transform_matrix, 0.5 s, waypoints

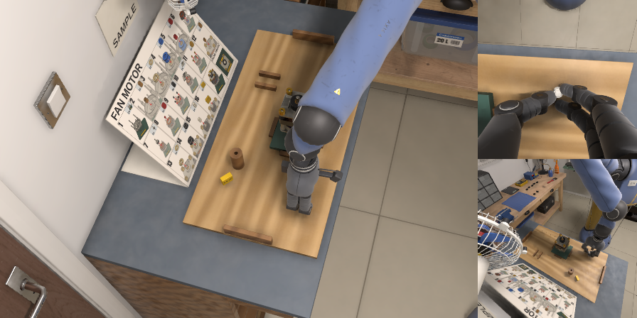R 602 -550 36, 0 0 -100, 65 76 0, 1, tips 0 -14 176, 15 13 179, -15 7 177. Base. Camera 863 11 1330, -11 -49 -87, -92 37 -10
matrix: -0.764 0.645 -0.002 0.602 0.645 0.764 -0.001 -0.550 0.001 -0.001 -1.000 0.036; gripper: 0.001; thumb: 0.000 -0.014 0.176; index: 0.015 0.013 0.179; middle: -0.015 0.007 0.177
base: 0.000 0.000 0.000

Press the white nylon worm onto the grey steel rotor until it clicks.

matrix: -0.764 0.645 -0.001 0.599 0.645 0.764 -0.001 -0.562 0.001 -0.001 -1.000 0.066; gripper: 0.000; thumb: 0.000 -0.009 0.175; index: 0.015 0.005 0.176
